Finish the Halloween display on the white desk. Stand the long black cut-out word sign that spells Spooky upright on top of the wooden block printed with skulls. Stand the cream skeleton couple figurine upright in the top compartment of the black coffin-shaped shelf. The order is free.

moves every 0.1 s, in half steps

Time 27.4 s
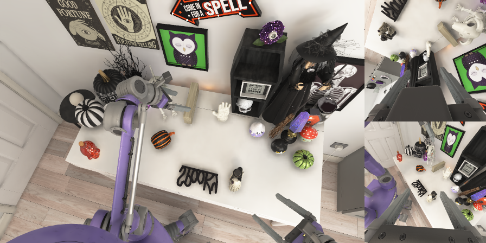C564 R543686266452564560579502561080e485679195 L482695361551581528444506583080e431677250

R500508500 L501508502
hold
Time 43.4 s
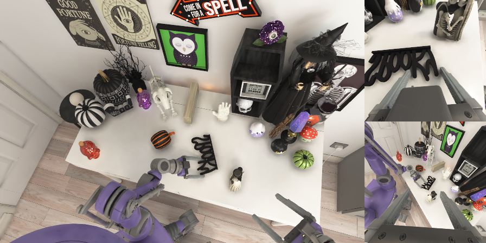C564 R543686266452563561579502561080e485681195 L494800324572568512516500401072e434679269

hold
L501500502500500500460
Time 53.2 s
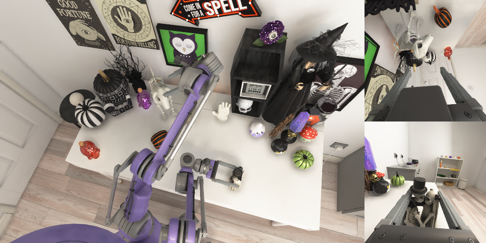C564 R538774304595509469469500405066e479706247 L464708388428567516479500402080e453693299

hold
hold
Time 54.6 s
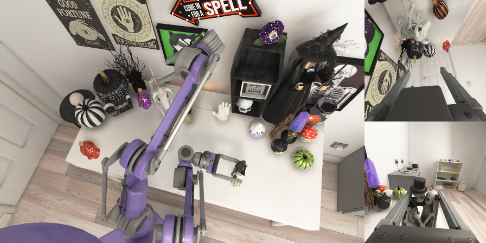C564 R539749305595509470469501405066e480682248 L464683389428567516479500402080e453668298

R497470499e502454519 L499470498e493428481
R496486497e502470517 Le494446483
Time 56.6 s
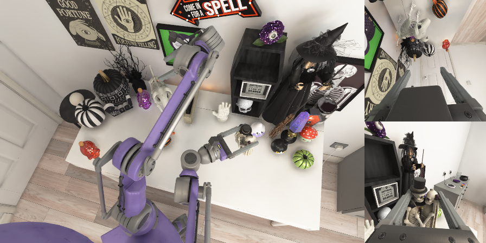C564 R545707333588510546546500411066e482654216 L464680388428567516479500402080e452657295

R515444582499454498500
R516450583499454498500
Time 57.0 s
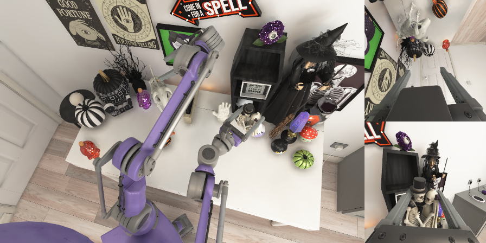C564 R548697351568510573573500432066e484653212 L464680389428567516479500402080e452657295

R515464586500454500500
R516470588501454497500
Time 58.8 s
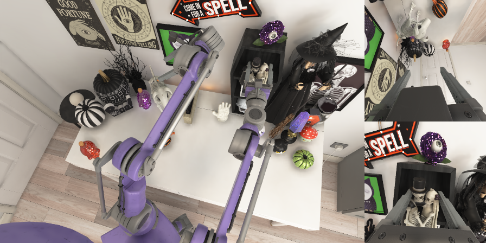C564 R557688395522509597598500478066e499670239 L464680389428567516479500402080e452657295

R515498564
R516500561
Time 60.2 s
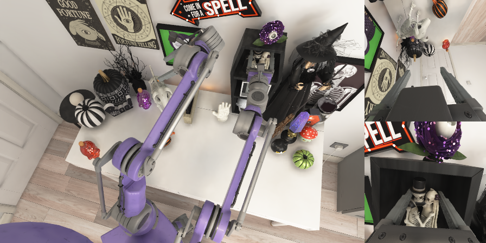C564 R561691411522510597598500478067e505692256 L464680388428567516479500402080e452657295

hold
hold
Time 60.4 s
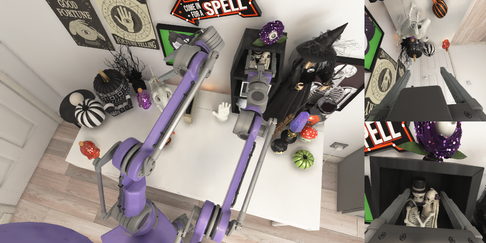C564 R561691411522510597598500478080e505692256 L464680388428567516479500402080e452657295

hold
R499498494
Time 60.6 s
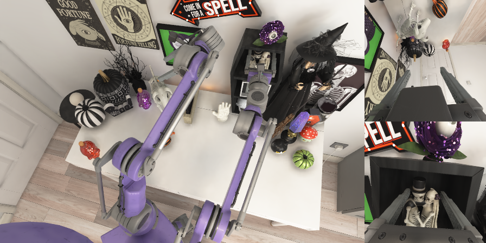C564 R561691411522510597598500478080e505692256 L464680388428567516479500402080e452657295

R498498486
R493500472
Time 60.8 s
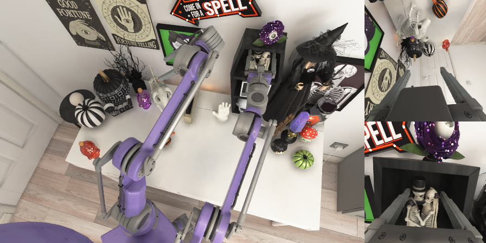C564 R561691409522510597598500478080e504689255 L464680389428567516479500402080e452657295

R492500460
R488500443
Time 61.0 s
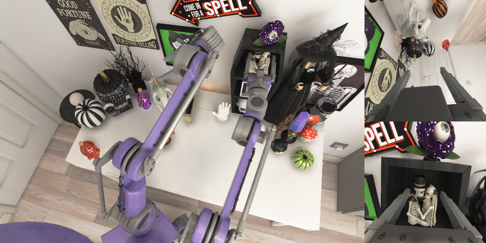C564 R560691404522510597598500478080e503683250 L464680388428567516479500402080e452657295

R485500432
R481500418500500500500
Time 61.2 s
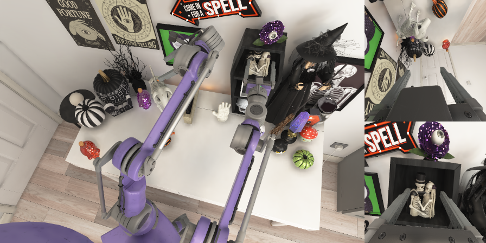C564 R558691397522509597597500478080e501675244 L464680388428567516479500402080e452657295

R481500409
R480500403
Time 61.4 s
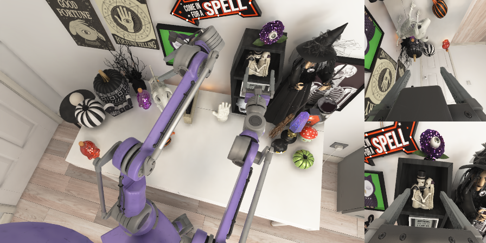C564 R556691386522509597597500478080e499668236 L464680388428567516479500402080e452657295

R480500403
R483500409
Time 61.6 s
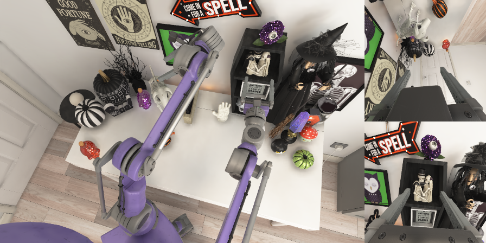C564 R553691376522509597597500478080e496661227 L464680388428567516479500402080e452657295

R484500421
R488500443
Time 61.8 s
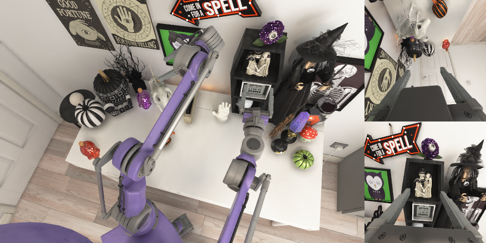C564 R552691368522509597597500478080e493657220 L464680388428567516479500402080e452657295

R494500465
R498500483
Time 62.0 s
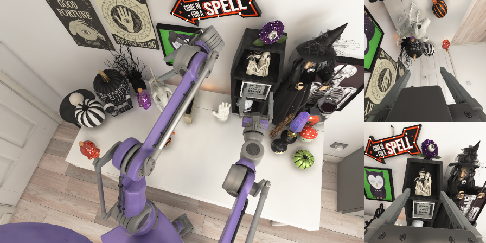C564 R551691365522509597597500478080e492656217 L464680388428567516479500402080e452657295

hold
hold
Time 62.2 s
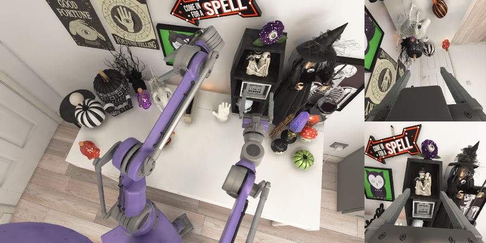C564 R551691365522510597597500478080e491656216 L464680388428567516479500402080e452657295

hold
hold
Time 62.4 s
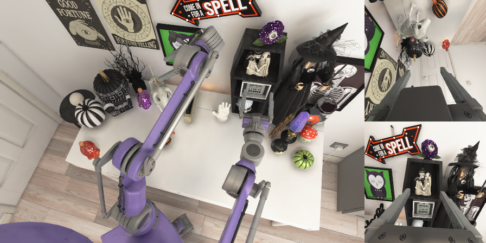C564 R551691365522510597597500478080e491656216 L464680388428567516479500402080e452657295

hold
hold
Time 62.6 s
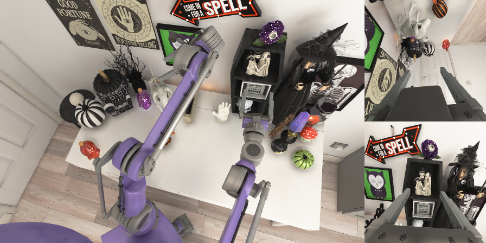C564 R551691365522510597597500478080e491656216 L464680388428567516479500402080e452657295

hold
hold
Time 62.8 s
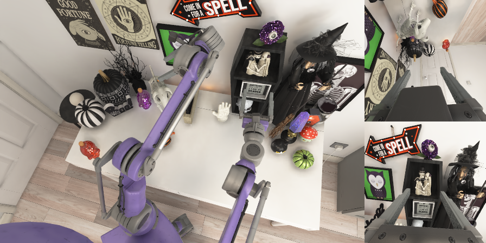C564 R551691365522510597597500478080e491656216 L464680388428567516479500402080e452657295

hold
hold
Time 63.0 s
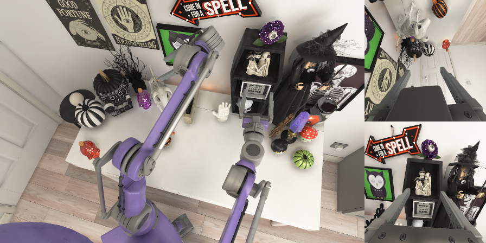C564 R551691365522510597597500478080e491656216 L464680388428567516479500402080e452657295

hold
hold
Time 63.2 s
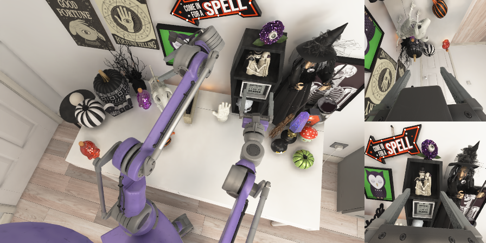C564 R551691365522510597597500478080e491656216 L464680388428567516479500402080e452657295

hold
hold
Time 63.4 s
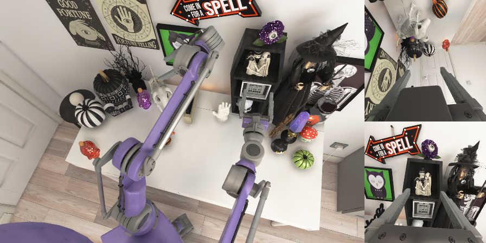C564 R551691365522510597597500478080e491656216 L464680388428567516479500402080e452657295

hold
hold
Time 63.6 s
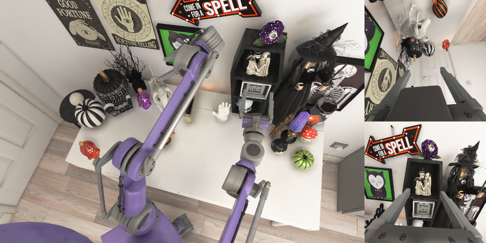C564 R551691365522510597597500478080e491656216 L464680388428567516479500402080e452657295

done
